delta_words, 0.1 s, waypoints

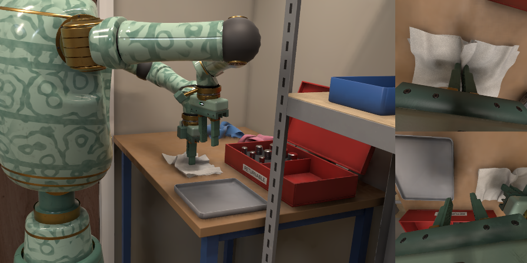R 47 318 1151, 7 100 5, -62 0 78, 38. L -1 432 1304, 0 100 0, 39 0 -92, 5. Base. Camera 449, 1 25 97, 100 -5 0

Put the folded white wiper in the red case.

R right 1 away 1 tipaway 0 L up 10 ccw 1 tipleft 1 open 1 B500500500
